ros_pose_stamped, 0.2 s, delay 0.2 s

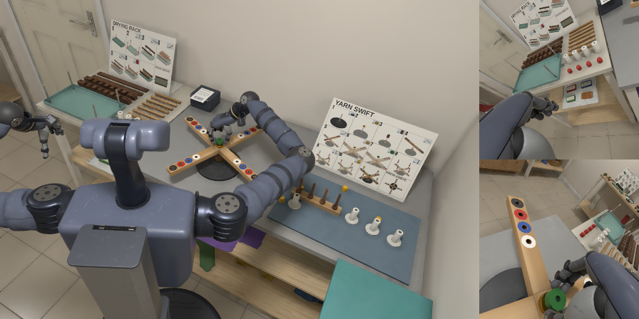R 566 -184 138, 0 0 -100, 10 99 0, 27, tips 15 25 124, 24 68 125, 6 68 125, -10 40 67, -22 39 60. L 380 372 242, 0 0 -100, -100 0 0, 96, tips 15 12 123, 21 -106 124, 4 -106 125, -13 -107 122, -28 -104 102. Base. Camera -444 -218 1009, 72 -4 -69, 1 -100 7
right_pose: {position: {x: 0.5658, y: -0.1837, z: 0.1384}, orientation: {x: -0.050, y: -0.999, z: -0.001, w: 0.002}}
right_gripper: {position: 0.0274}
right_thumb: {thumb_x: 0.0151, thumb_y: 0.0254, thumb_z: 0.1241}
right_index: {index_x: 0.0237, index_y: 0.0676, index_z: 0.1251}
right_middle: {middle_x: 0.0063, middle_y: 0.0680, middle_z: 0.1249}
right_ring: {ring_x: -0.0103, ring_y: 0.0403, ring_z: 0.0665}
right_little: {little_x: -0.0215, little_y: 0.0387, little_z: 0.0599}
left_pose: {position: {x: 0.3798, y: 0.3718, z: 0.2423}, orientation: {x: -0.707, y: 0.707, z: 0.000, w: 0.000}}
left_gripper: {position: 0.0960}
left_thumb: {thumb_x: 0.0151, thumb_y: 0.0120, thumb_z: 0.1231}
left_index: {index_x: 0.0211, index_y: -0.1057, index_z: 0.1242}
left_middle: {middle_x: 0.0040, middle_y: -0.1062, middle_z: 0.1253}
left_ring: {ring_x: -0.0125, ring_y: -0.1069, ring_z: 0.1215}
left_little: {little_x: -0.0281, little_y: -0.1044, little_z: 0.1022}
base: {forward: 0.0000, left: 0.0000, turn_left: 0.000}

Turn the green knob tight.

right_pose: {position: {x: 0.5665, y: -0.1833, z: 0.1384}, orientation: {x: -0.175, y: -0.985, z: 0.004, w: 0.002}}
right_gripper: {position: 0.0081}
right_thumb: {thumb_x: 0.0169, thumb_y: 0.0420, thumb_z: 0.1197}
right_index: {index_x: 0.0227, index_y: 0.0599, index_z: 0.1235}
right_middle: {middle_x: 0.0063, middle_y: 0.0606, middle_z: 0.1227}
right_ring: {ring_x: -0.0103, ring_y: 0.0403, ring_z: 0.0635}
right_little: {little_x: -0.0205, little_y: 0.0387, little_z: 0.0569}
left_pose: {position: {x: 0.3797, y: 0.3719, z: 0.2423}, orientation: {x: -0.707, y: 0.707, z: 0.000, w: 0.000}}
base: {forward: 0.0000, left: 0.0001, turn_left: 0.000}
